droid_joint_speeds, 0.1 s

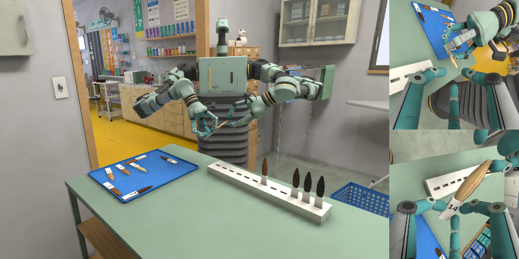R joints 58 36 -52 114 90 -95 91, 539 -85 171, 40 46 -79, 91 -7 42, 23, tips 0 -24 132, 15 10 131, -14 10 131. L joints 74 31 -70 81 147 -84 126, 519 12 223, -21 -79 -57, -40 -46 79, 34, tips 0 25 147, 22 -13 147, -22 -13 146. Torso joints 436. Base. Camera 1489 -93 487, -95 -6 -29, -5 100 -3

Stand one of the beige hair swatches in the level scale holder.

[0.00, 0.00, 0.00, -0.02, 0.00, 0.01, -0.02, 0.94, 0.000, 0.000, 0.000, 0.000, 0.000, 0.000, 0.000, 0.000, 0.000, 0.00, -0.01, 0.00, -0.02, 0.00, -0.01, 0.00, 0.76, 0.000, 0.000, 0.000, 0.000, 0.000, 0.000, 0.000, 0.000, 0.000, 0.000, -0.032, -0.038, -0.01]
